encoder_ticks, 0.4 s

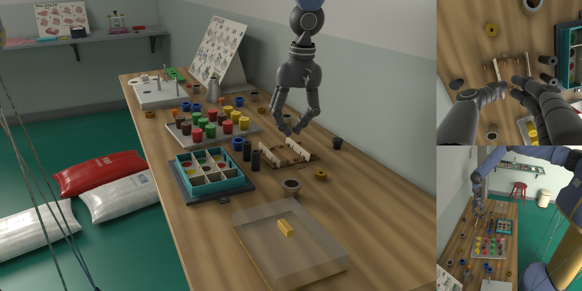R joints 90 49 -118 97 -63 1 -11, 725 -370 90, -6 5 -100, -84 53 8, 4, tips 0 -14 177, 15 12 178, -15 13 178. Torso joints 881. Camera 92 -931 460, 52 73 -45, 80 -59 -4
3073,2606,711,3147,1328,2061,1926,4,0,-14,177,15,12,178,-15,13,178,881

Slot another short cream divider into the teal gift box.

3069,2564,675,3087,1356,2077,1749,4,0,-14,176,15,12,178,-15,13,178,882
